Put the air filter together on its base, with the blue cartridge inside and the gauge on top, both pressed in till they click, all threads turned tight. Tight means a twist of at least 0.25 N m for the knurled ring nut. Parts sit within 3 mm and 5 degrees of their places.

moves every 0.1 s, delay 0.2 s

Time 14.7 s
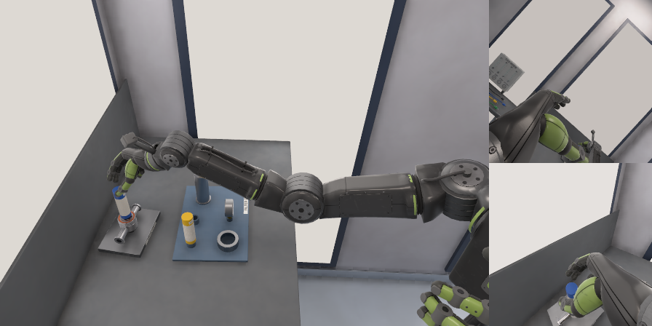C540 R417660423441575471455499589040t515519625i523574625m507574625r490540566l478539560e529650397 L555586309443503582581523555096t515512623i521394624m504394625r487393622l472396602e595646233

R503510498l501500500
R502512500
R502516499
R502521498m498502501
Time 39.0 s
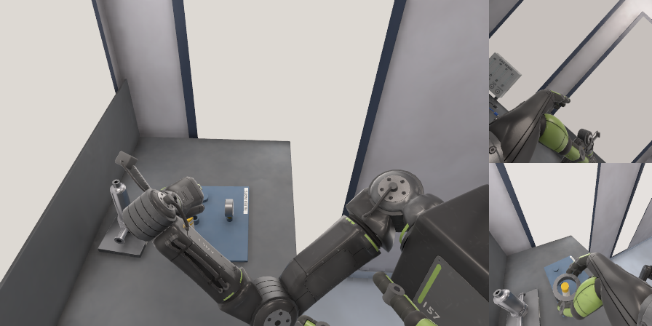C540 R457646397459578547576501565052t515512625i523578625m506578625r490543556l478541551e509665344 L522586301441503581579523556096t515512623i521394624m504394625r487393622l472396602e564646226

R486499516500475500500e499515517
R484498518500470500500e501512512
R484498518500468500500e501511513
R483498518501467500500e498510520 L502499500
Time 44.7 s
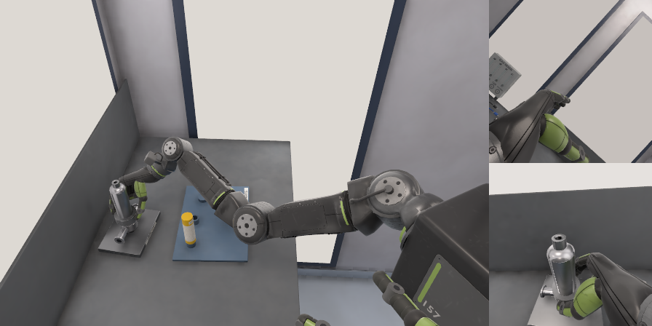C540 R415690427478577441406499534051t516512625i524579626m507578625r490543556l478541551e504669399 L522586302441503581579523556096t515512623i521394624m504394625r487393622l472396602e564647226

hold
hold
R503500499500512500500
R504500498500524500500e504520462
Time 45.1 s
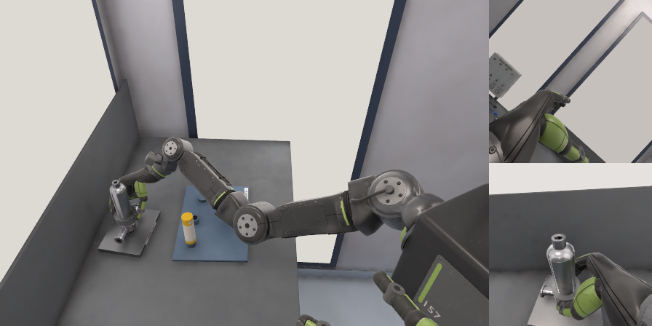C540 R415690427477577441406498534051t516512624i524579626m507578625r490543556l478541551e504669399 L522586301441503581579523557096t515512623i521394624m504394625r487393622l472396602e564647226

R504500498500535499500
R504500497500541499500
R504500497500544500500
R504500497500545501500
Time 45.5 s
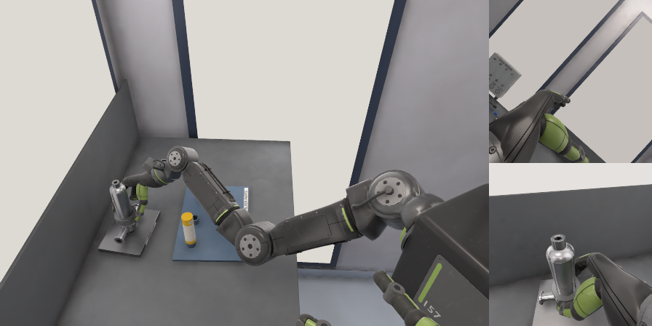C540 R416690427457578454426500567052t515511624i524578625m507577625r490543556l478541551e507678379 L522586301441503581579523557096t515512623i521394624m504394625r487393622l472396602e564647226

R503500497501544500500
R502500497501542500500
R501500497501539500500
R500500498501537500500
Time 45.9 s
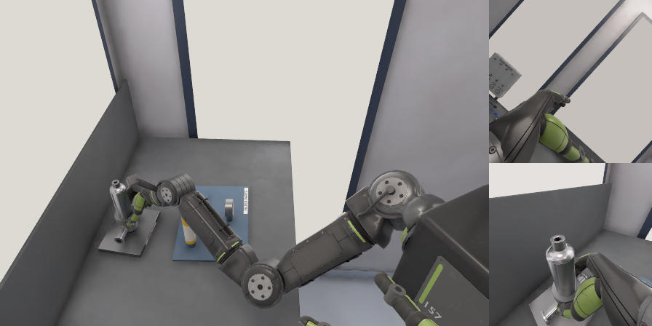C540 R416691427438578489482500598052t514510624i524577625m507577625r490543556l478541551e508674359 L522586301441503581579523557096t515512623i521394624m504394625r487393622l472396602e564647226

R499500498500537500500
R498500499501537500500
R499500500501532500500
R499500502501524501500t503520498i500493499m500493499
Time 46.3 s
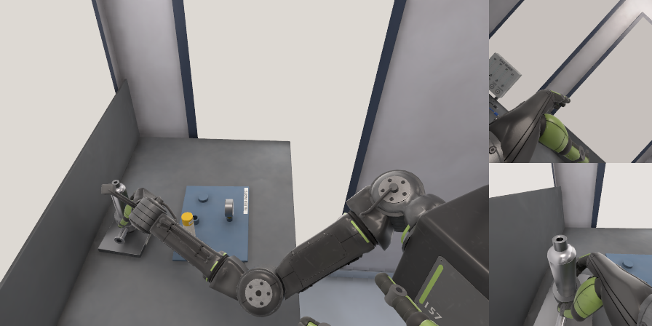C540 R416691426442578523536500593052t513510624i523577625m506577625r490543556l478541551e503666359 L522586301441503581579523557096t515512623i521394624m504394625r487393622l472396602e564647226

R500500503501515501500
R501499503501508500500
Rt505520498i499493499
hold
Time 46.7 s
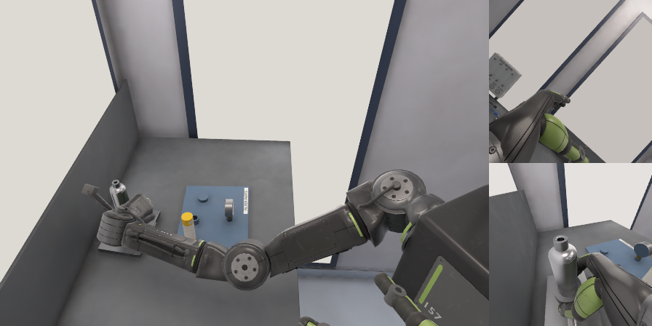C540 R416691426451577540563499578051t512511624i524577625m506577625r490543556l478541551e498659366 L522586301441503581579523557096t515512623i521394624m504394625r487393622l472396602e564647226

hold
R502499501500499500500t504515499i499495499m500494499
R502499498500498500500t501505500i500498500m500498500
R502499498501496500500t499499500i500501500m500501500
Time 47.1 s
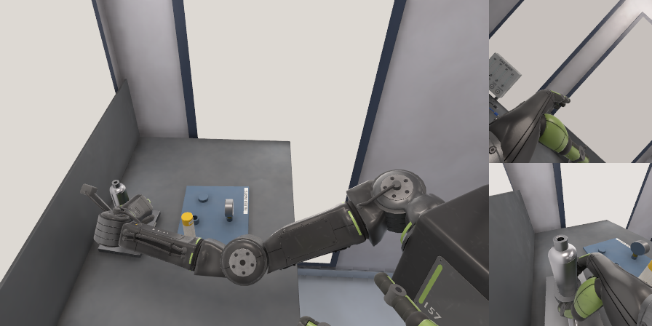C540 R416691426452578540564499577051t513511624i523577625m506577625r490543556l478541551e498659366 L522586301441503581579523557096t515512623i521394624m504394625r487393622l472396602e564647226

R502499499500493500500t499497500i500503500m500503500
R502499501500486500500t499497500i500503500m500503500
R502499502500478500500
R503498502500470500500t500501500i500503500m500503500r500499501l500500501
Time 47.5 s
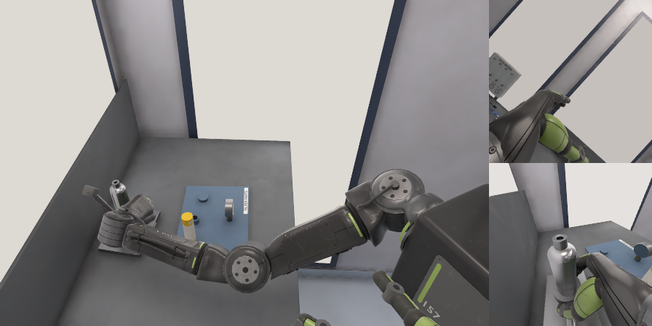C540 R416691426448578536556499583057t513508624i524580625m506580625r490543556l478541551e501664361 L522586302442503581579523556096t515512623i521394624m504394625r487393622l472396602e564646226

R503497503500464500500r500498502
R502498505500463500500l501499502
R502498506500463500500t501501500r500499504l501498503
R500498506500461500500t501501500l501498503
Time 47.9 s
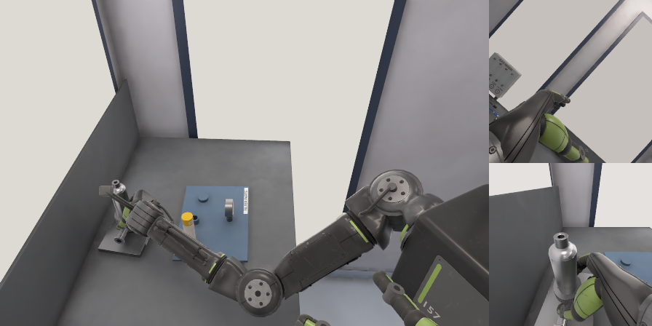C540 R416691426438578508513500599060t513508624i524583625m506583625r490542557l478541552e507671355 L522586301441503581579523556096t515512623i521394624m504394625r487393622l472396602e564646226

R499499505501459500500t502501500l500499505
R498498504500456500500t501501500r500500502
R498499504500453500500r500500502
R498499504500453500500t500502500r500500502l501500502
